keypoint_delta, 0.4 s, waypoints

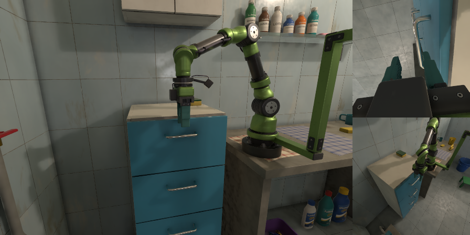R 23 146 567, 0 100 0, -21 0 98, 42. Camera 337, 0 22 97, 100 2 0

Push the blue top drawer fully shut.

R507449464499500499499500499
